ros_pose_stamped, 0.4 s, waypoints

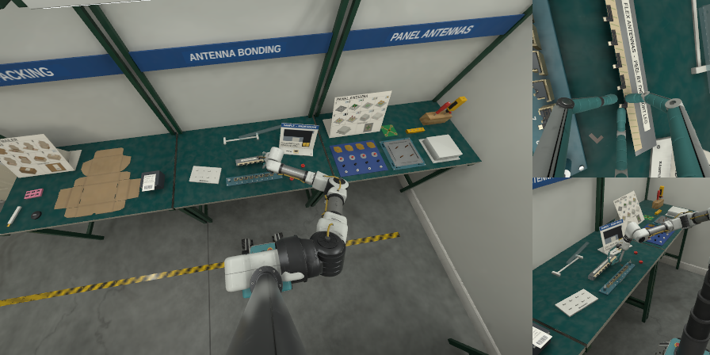R 671 -107 35, 39 15 -91, 74 -63 21, 16, tips 0 -14 199, 13 7 199, -12 7 199. Base. Camera 39 -16 1161, 41 -6 -91, -16 -99 0
pose: {position: {x: 0.6711, y: -0.1073, z: 0.0345}, orientation: {x: 0.877, y: 0.429, z: 0.215, w: 0.017}}
gripper: {position: 0.0158}
thumb: {thumb_x: 0.0000, thumb_y: -0.0140, thumb_z: 0.1992}
index: {index_x: 0.0127, index_y: 0.0074, index_z: 0.1993}
middle: {middle_x: -0.0123, middle_y: 0.0073, middle_z: 0.1994}
base: {forward: 0.0000, left: 0.0000, turn_left: 0.000}

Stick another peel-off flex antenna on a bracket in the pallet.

pose: {position: {x: 0.6709, y: -0.1075, z: 0.0352}, orientation: {x: 0.874, y: 0.427, z: 0.232, w: 0.018}}
gripper: {position: 0.0150}
thumb: {thumb_x: 0.0000, thumb_y: -0.0143, thumb_z: 0.1993}
index: {index_x: 0.0108, index_y: 0.0064, index_z: 0.1994}
middle: {middle_x: -0.0121, middle_y: 0.0072, middle_z: 0.1994}
